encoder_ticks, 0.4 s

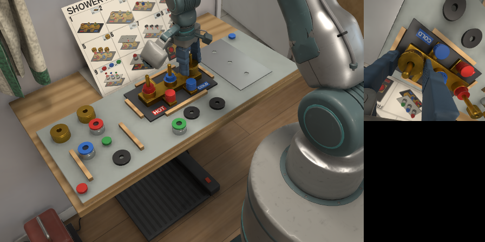R joints 3 40 106 0 34 -24, 566 -26 78, 0 0 -100, -36 93 0, 55. Torso joints 185. Camera -152 469 773, 57 -38 -73, -58 -81 -4
2081,2503,3255,2054,2432,1770,55,185

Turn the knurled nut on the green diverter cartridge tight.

2107,2487,3290,2052,2414,1106,55,185
